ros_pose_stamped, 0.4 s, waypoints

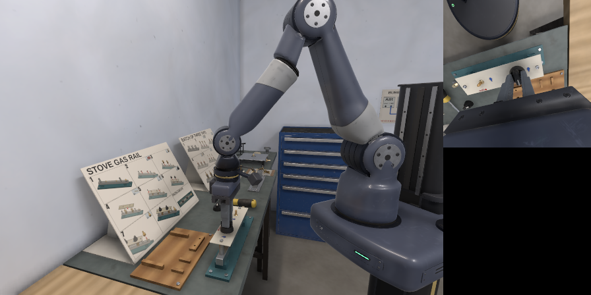R 415 -133 116, 1 0 -100, 64 77 0, 19. Base. Camera 631 390 438, -36 -91 -20, -93 37 -2
pose: {position: {x: 0.4151, y: -0.1327, z: 0.1164}, orientation: {x: 0.341, y: 0.940, z: -0.001, w: 0.003}}
gripper: {position: 0.0186}
base: {forward: 0.0000, left: 0.0000, turn_left: 0.000}

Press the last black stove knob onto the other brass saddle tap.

pose: {position: {x: 0.4154, y: -0.1326, z: 0.1172}, orientation: {x: 0.341, y: 0.940, z: -0.001, w: 0.003}}
gripper: {position: 0.0224}
base: {forward: -0.0001, left: -0.0001, turn_left: 0.000}
